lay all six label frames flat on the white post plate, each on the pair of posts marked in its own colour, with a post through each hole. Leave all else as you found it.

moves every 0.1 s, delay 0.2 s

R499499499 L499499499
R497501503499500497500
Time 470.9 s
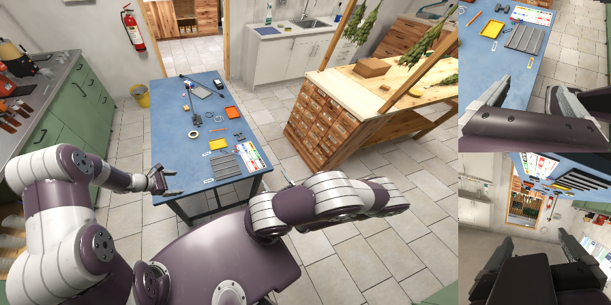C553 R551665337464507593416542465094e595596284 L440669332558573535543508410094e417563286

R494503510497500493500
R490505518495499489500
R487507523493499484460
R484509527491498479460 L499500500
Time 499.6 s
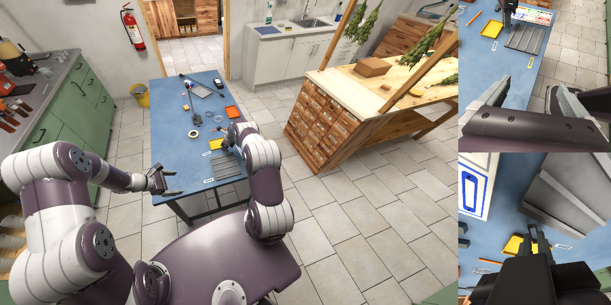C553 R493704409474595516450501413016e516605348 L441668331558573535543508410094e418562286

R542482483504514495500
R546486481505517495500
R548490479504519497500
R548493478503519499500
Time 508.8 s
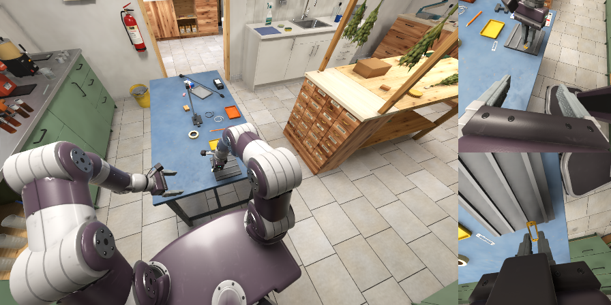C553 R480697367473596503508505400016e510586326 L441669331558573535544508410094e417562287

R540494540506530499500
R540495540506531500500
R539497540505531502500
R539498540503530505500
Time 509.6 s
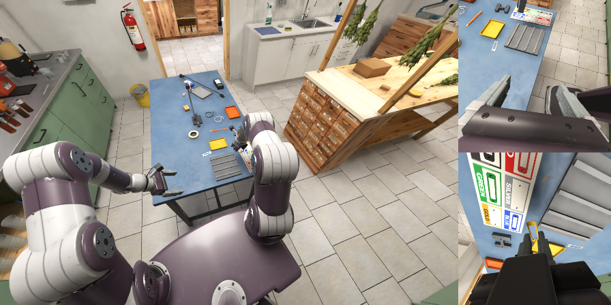C553 R513694400488595530432514428016e525587339 L441669331558573535544508410094e418562287

R531513530499517506500
R524516523499513505500
R514517513500509503500
R506516506500505501500
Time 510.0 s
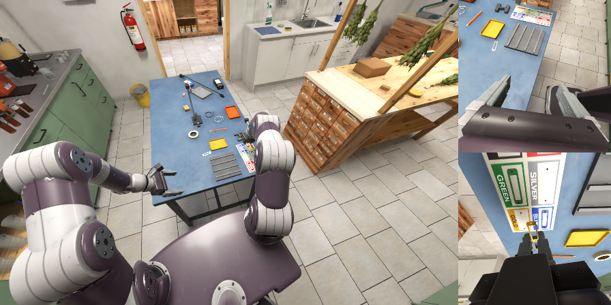C553 R530698418488594531410502457016e533597348 L440669331558573535544508410094e417562286

R502512501
R501508499
R500504499
hold
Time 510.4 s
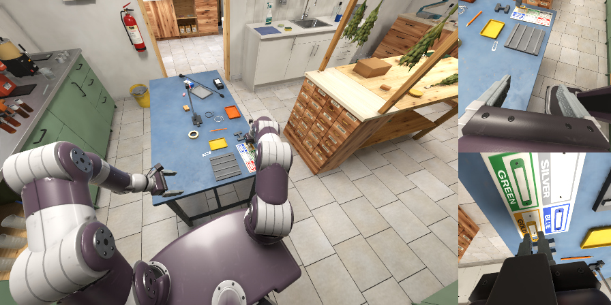C553 R534705422488594531406499465016e536606350 L440669331558573535544508410094e417562286

hold
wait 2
R500502499501500500500
R500504498
R500503498
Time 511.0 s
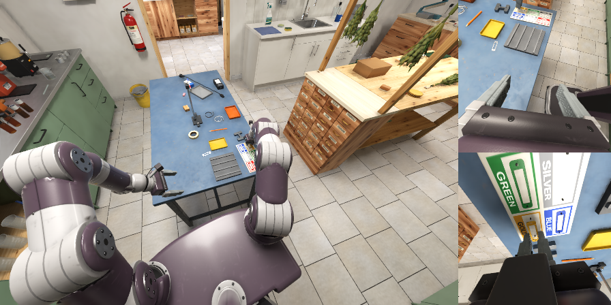C553 R534706422488594531406500465016e536607351 L441669331558573535544508410094e417562286

R500501499
R500500499
hold
hold
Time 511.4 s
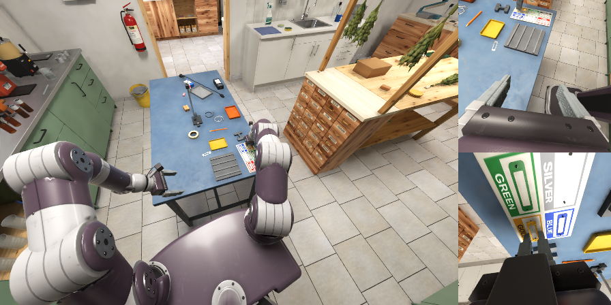C553 R534708422488594532406500465016e536609351 L441669331558573535544508410094e417562286

R500500499
hold
R500501499
R500502499
hold
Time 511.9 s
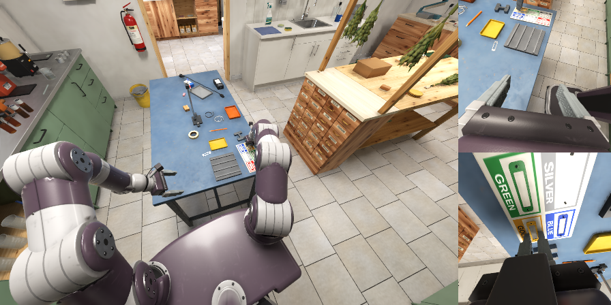C553 R534709422488594532406500465016e536609351 L441669331558573535544508410094e417562286

Re498505495 Le501502498
hold
hold
R500499499501500500510
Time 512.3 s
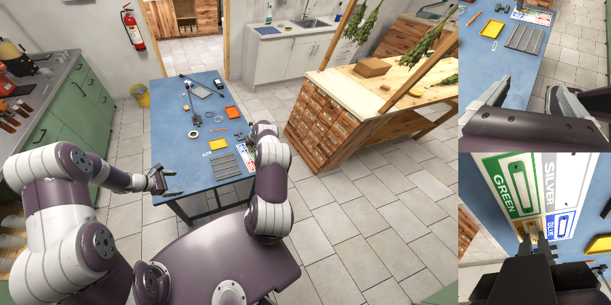C553 R534710422488594532406500465016e536610350 L441669331558573535544508410094e418562286

R500499499500500500508
hold
R499499498
hold
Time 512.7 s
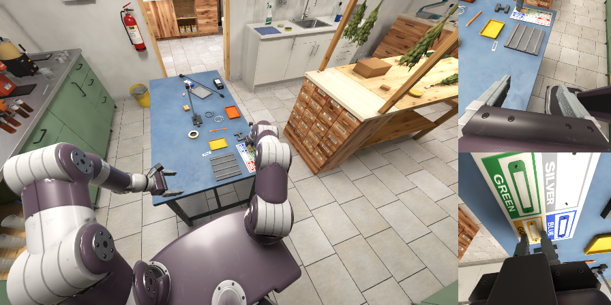C553 R534710422488594532406500465024e536611350 L441669331558573535543508410094e418563286

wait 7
R499499498
hold
hold
hold
R499492499
R497484498501499499500
R491478498502494497500
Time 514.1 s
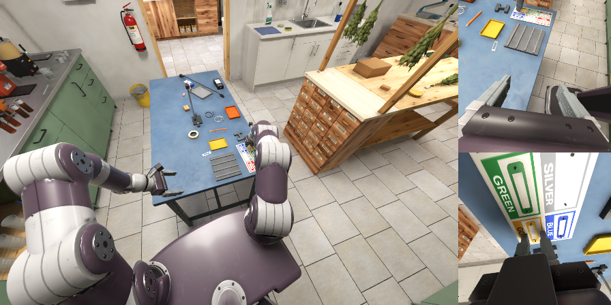C553 R534710422488594532406500465024e536611350 L441669331558573535544508410094e418563286

R484476496503488495476
R474479495504480493500e484484493
R465485494505474490500e480489492
R464490494505471488500
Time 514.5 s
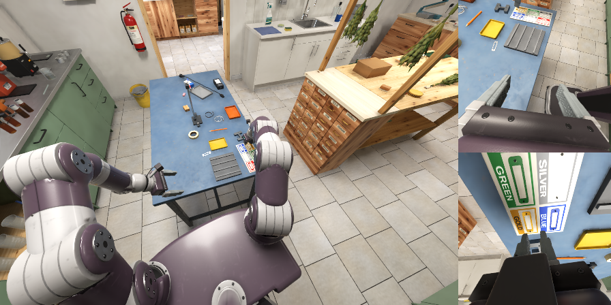C553 R531703421489594533409504459024e533602349 L440669331558573535543508410094e418563286

R465493494505470488500
R467495494504470489500
R469496495504471489500
R470497495505470488500
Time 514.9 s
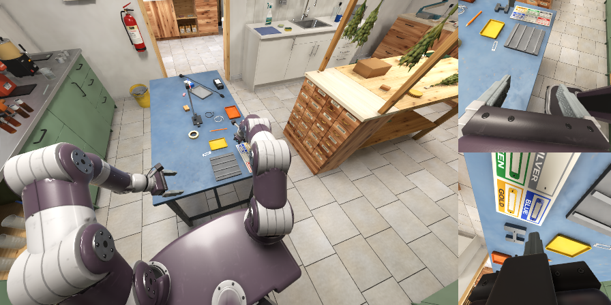C553 R515697419490593536439523424000e524598346 L441669331558573535543508410094e418563286

R470497495505470489500
R470498494504470489500
R471499494504470489500
R471500494505470489500
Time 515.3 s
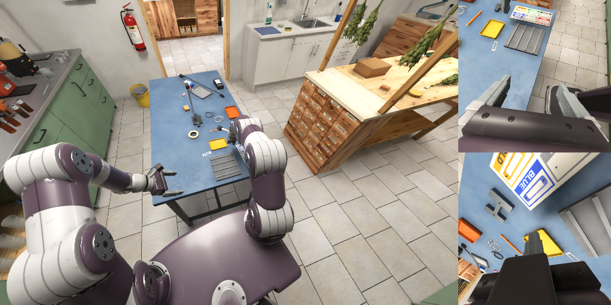C553 R502696417489592538484536408000e517597344 L441669331558573535544508410094e418563286

R471500494505470489500
R470500494504470489500
R468501494504470490500
R467502494504470490500
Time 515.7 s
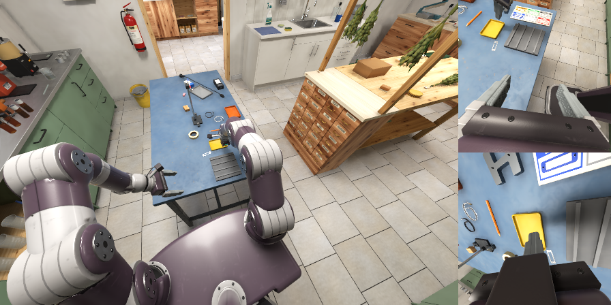C553 R489697415488592538533540415000e510598343 L441669331558573535544508410094e418563286

R466502494505470490500
R465503493505472491500
R465504493504474493500e484514496 Le500501502
R471505494503480494500
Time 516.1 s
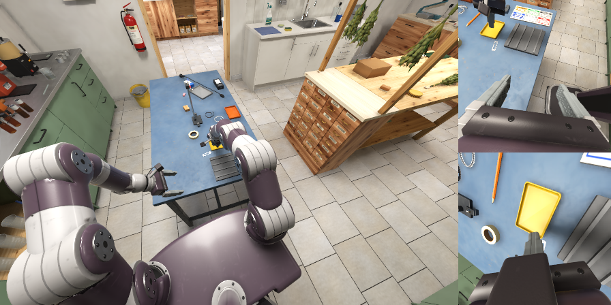C553 R474698413485591538574535443000e503601342 L441669331558573535544508410094e418563286

R478506495502487496500
R486507497501492498500
R493507498501495499500
R498504499
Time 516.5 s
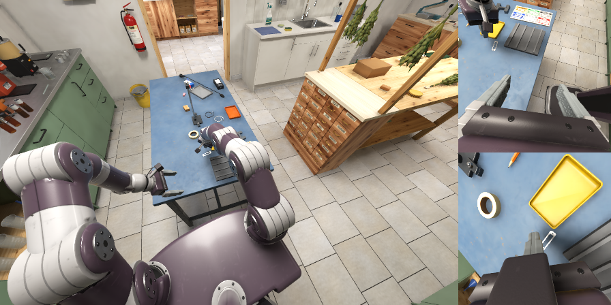C553 R461700411483591536591529471000e497606341 L441669331558573535544508410094e418562286

hold
R500499499500500501500
hold
hold
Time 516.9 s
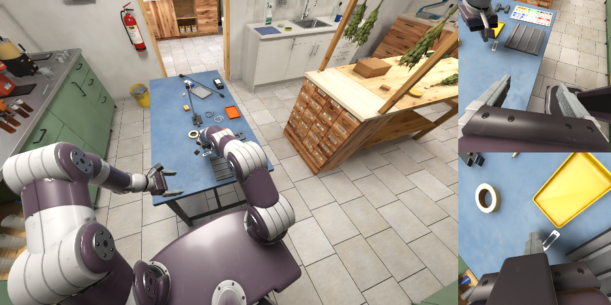C553 R459703411482591536593528475000e495608341 L441669331558573535544508410094e418562286

hold
hold
R501498499
R502498499
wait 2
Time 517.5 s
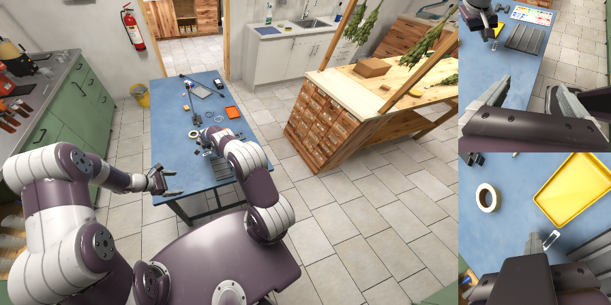C553 R459703411481591536592529475000e496608341 L441669331558573535544508410094e418562286

hold
R499503493
R498508487
R498512487
R498514491
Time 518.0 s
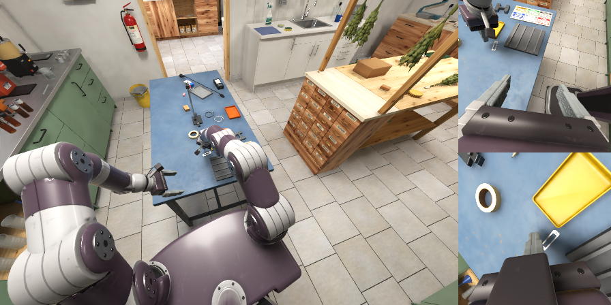C553 R459703410481591536592529475000e496608340 L441669331558573535544508410094e418562286

R499512496
R501508499
R501505499
hold
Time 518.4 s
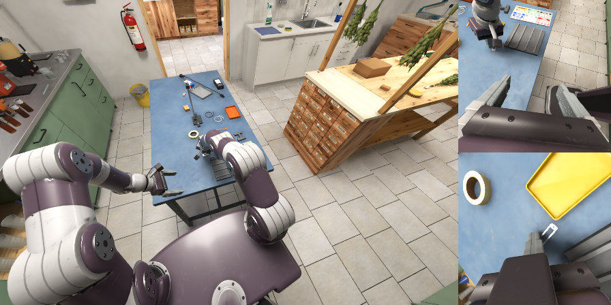C553 R458709406481591536592529475000e494611339 L441669331558573535544508410094e418562286

R500500499
hold
hold
hold
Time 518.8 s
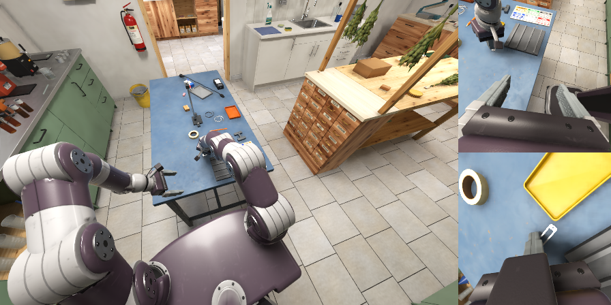C553 R458711406481591536592529475000e494612340 L441669331558573535544508410094e418562286

R500500498
R498500497
R496501494
R494501492
R493501491
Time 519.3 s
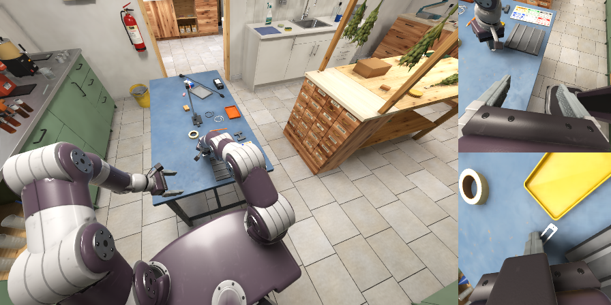C553 R458711406481591536592529475000e494612339 L441669331558573535544508410094e418562286

R493501490
R494501491
R495501493
R497501496
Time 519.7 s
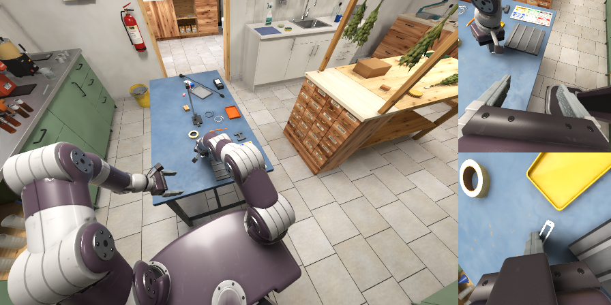C553 R455711403481591537592529475000e492611338 L441669331558573535544508410094e418562286

hold
hold
R500493499
R500486498500498499500
R500481499502489496500
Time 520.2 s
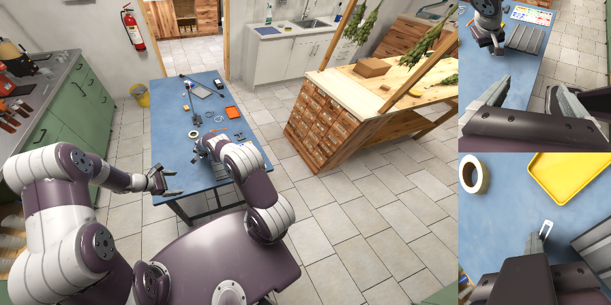C553 R453711402481591536592529475000e491611337 L441669331558573535544508410094e418562286

R501480499502479493540
R502482500503473491540
R502486501503471491540
R503488502503470491533
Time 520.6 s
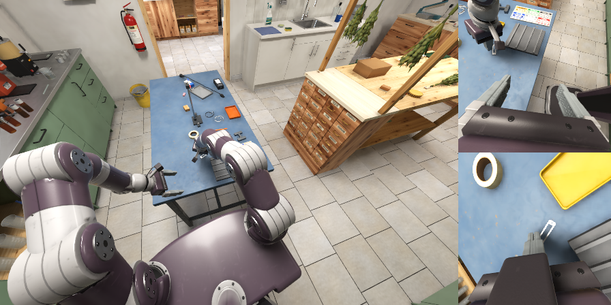C553 R454704401481592535597523492016e492605337 L441669331558573535543508410094e418562286

R505490503503470491500
R506499503504470491500
R506507503504471492500
R504510502502478495500
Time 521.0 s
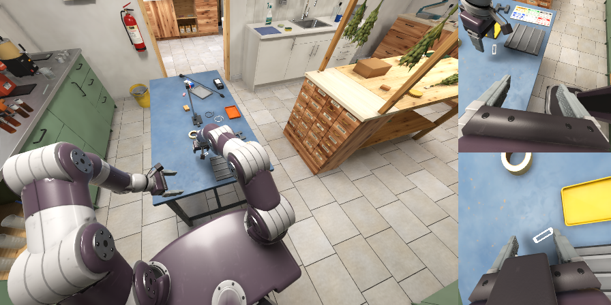C553 R455699402479593530593510537073e494601338 L441669331558573535544508410094e418562286

R502510500501487497500
R501506498501494498500
hold
hold
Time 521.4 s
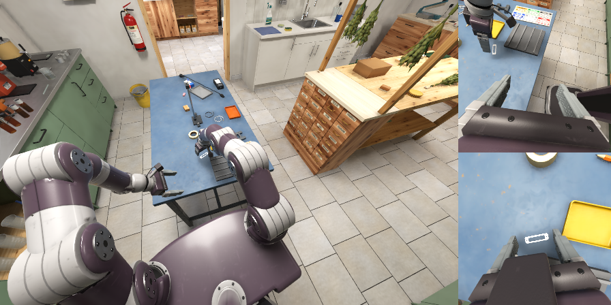C553 R456703403477594525576501566073e495606340 L441669331558573535544508410094e418562286

hold
R500507499500500500495
R500515500
R500516500500499501500
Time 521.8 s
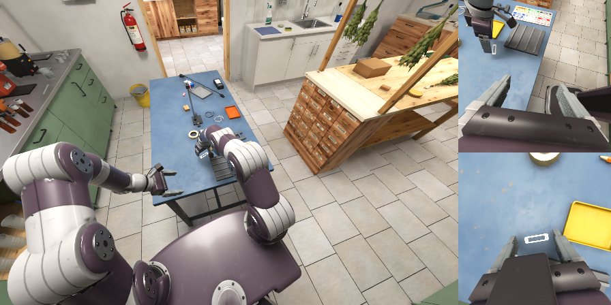C553 R456703403478594525575500567073e495606340 L441669331558573535544508410094e418562286

R501513499
R501508499
R500504499
hold
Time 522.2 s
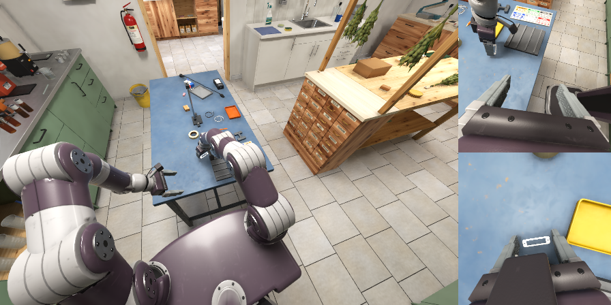C553 R456710403477594525574500567068e495612341 L441669331558573535544508410094e418562286

hold
hold
R500501499500500500488
hold
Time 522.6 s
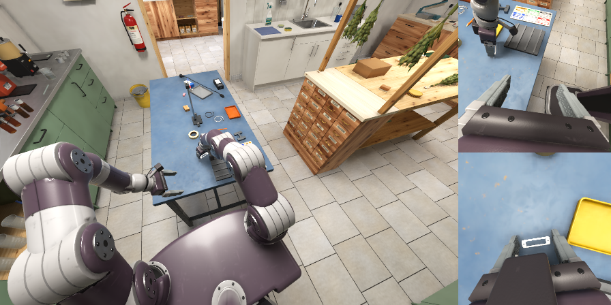C553 R456711404477594525574500567068e495613342 L441669331558573535544508410094e418562286

hold
hold
hold
R500501499500500500496
hold
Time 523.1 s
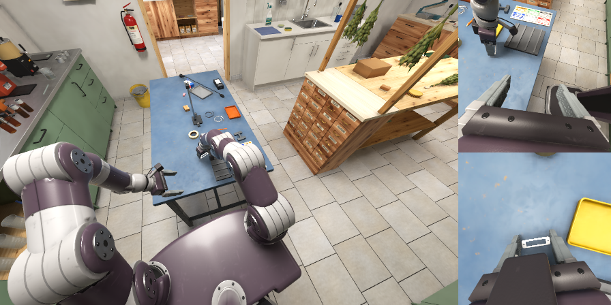C553 R456711404477594525574500567060e495613341 L441669331558573535544508410094e418562286

hold
R501494498
R503486498500501500500
R508477499499503501500
R516475498499507501500
R528475498498515502500
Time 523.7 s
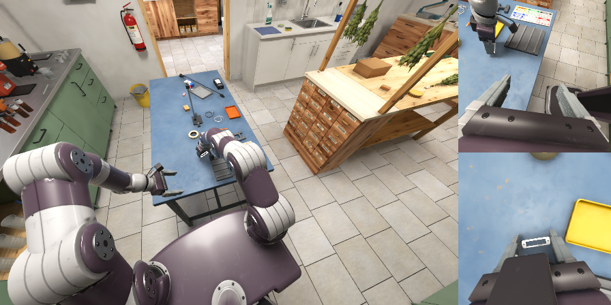C553 R457707403477594526575500566060e495610341 L441669331558573535543508410094e418562286

R538478497497523503500
R542483497497528504500e519478494
R544488497496531503500
R543491498496533503500
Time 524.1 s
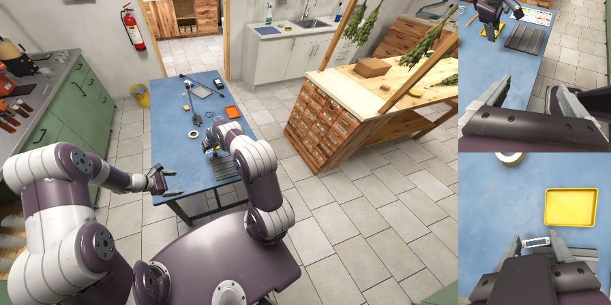C553 R470697402480594529590506544060e501597339 L441669331559573535543508410094e418562286

R542493497496533502500
R540495497495533502500
R540496497495533501500
R540497497496533499500
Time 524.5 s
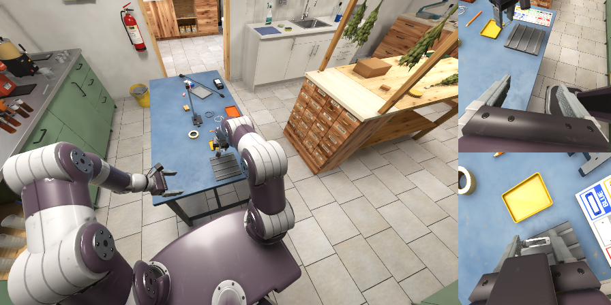C553 R488694401490595531599511496060e508590337 L441669331558573535543508410094e418562286

R541499496497534498500
R541500496497534497500
R542501496498533496500
R544505495498532494500
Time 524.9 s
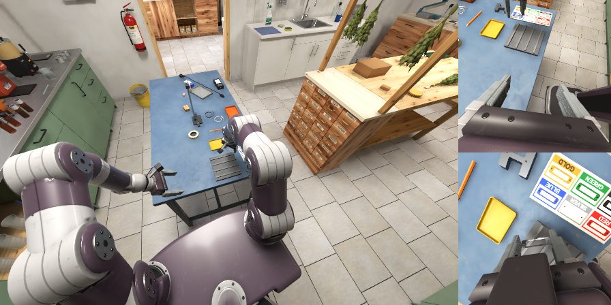C553 R506694400506596526585509448060e513588337 L441669331558573535544508410094e418562286

R546508495499532493500
R540513496500527493500
R530517496500520494500
R518517497500513495500
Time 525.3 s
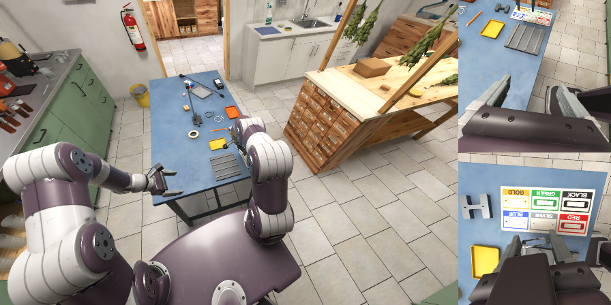C553 R524697398524596517551502414060e518592339 L441669331558573535544508410094e418562286

R508515498501507497500
R503512499501503498500
R501508499
R500504499
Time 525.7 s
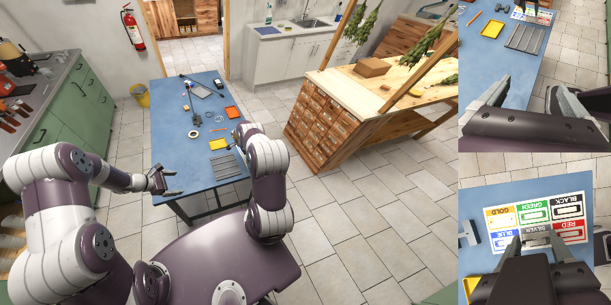C553 R531704397532594512536499407060e519600341 L441669331558573535544508410094e418562286

hold
hold
hold
R501502498500501500500
R502505498499501499500
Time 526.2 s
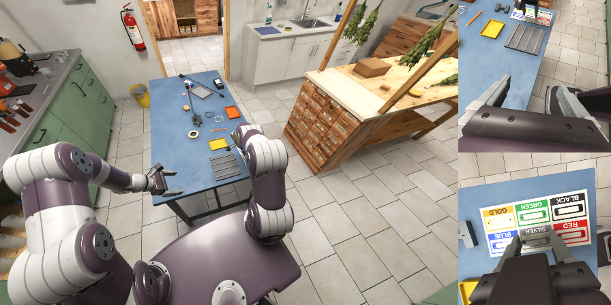C553 R531706397532594512536500407060e519603342 L441669331558573535544508410094e418562286

R501504498
R500502499
hold
hold
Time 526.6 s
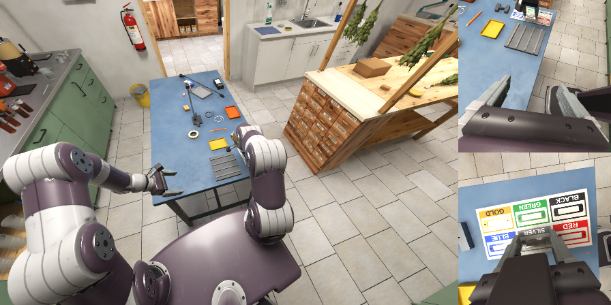C553 R532708397533594511535498406060e519604342 L441669331558573535544508410094e418562286

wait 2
R499500500
R499502500
R500502499
R500502499501500500500
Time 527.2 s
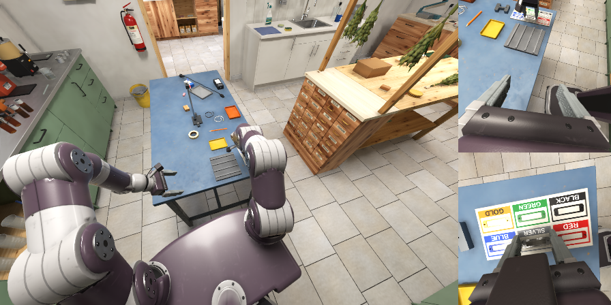C553 R532708397533594511535498406060e519605343 L441669331558573535544508410094e418562286

hold
hold
hold
R500499499500500500510
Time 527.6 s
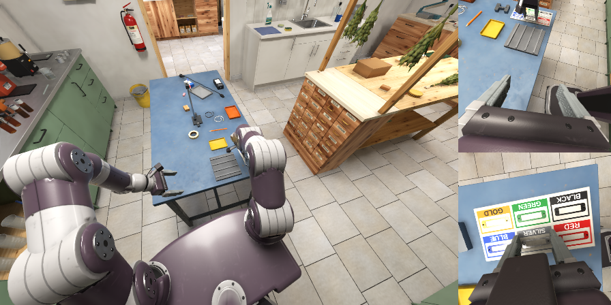C553 R532709397533594511535499406060e519606342 L441669331558573535544508410094e418562286

R500499499500500500505
hold
hold
hold
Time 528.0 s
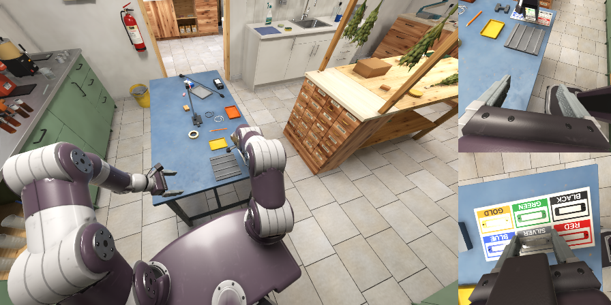C553 R532709397533594511535499406065e519606342 L441669331558573535544508410094e418562286

hold
R500491499
R499483498501500502530
R498475497504499506500
R498469494507499509500
R498464489509498513500
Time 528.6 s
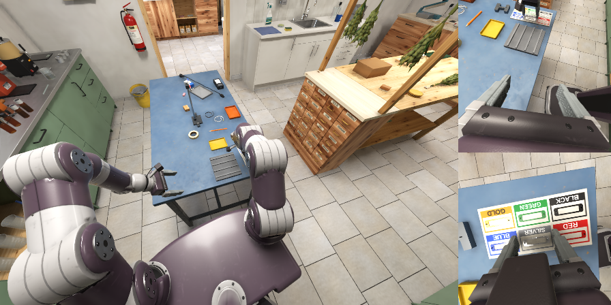C553 R531706397532594512535500406086e519602341 L441669331558573535543508410094e418562286

R497460484510497516500
R497460480510498515500
R498464478508498512500e512462471 Le500500499
R498470479504499508500
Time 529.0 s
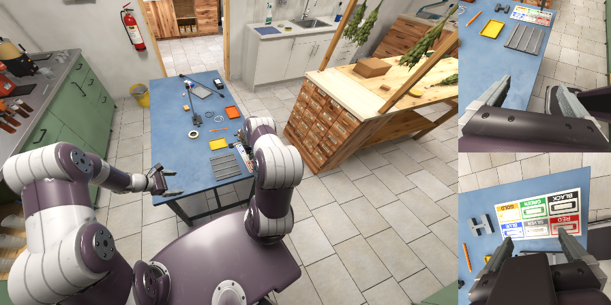C553 R530691393514596526537520409094e525584331 L441669331559573535543508410094e418562286

R499477483501500504500
R500488490
R500496496
hold
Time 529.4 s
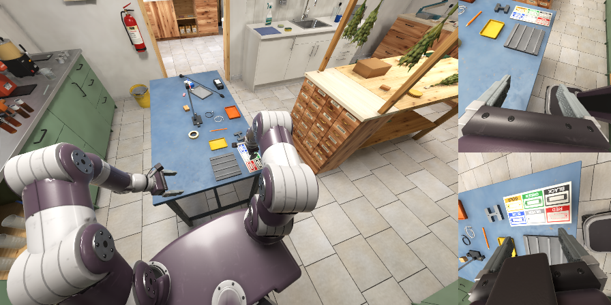C553 R529678385501594535535532412094e528570320 L440669331559573535543508410094e418563287

hold
hold
hold
hold
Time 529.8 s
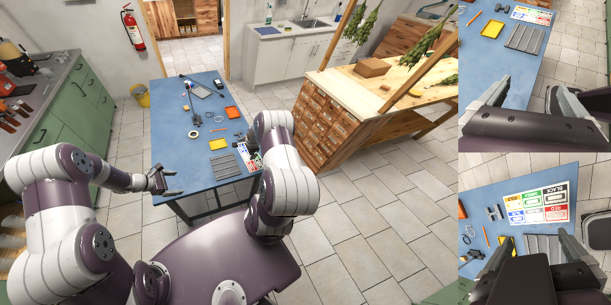C553 R529677384501594534535532412094e528569319 L440669331558573535543508410094e418563286

hold
hold
hold
hold
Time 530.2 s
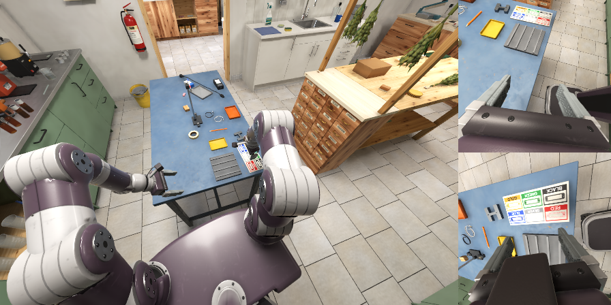C553 R529677384501594534535531412094e528569320 L441669331558573535544508410094e418563286

hold
hold
hold
hold
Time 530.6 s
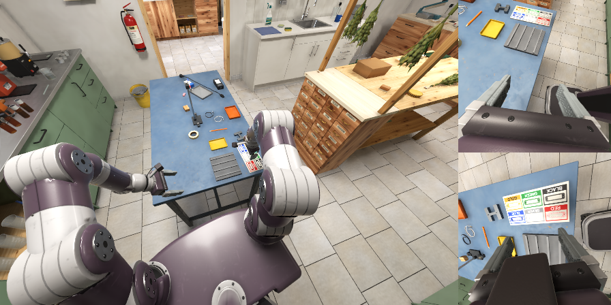C553 R529677384501594534535531412094e528569320 L441669331558573535543508410094e418563286

done
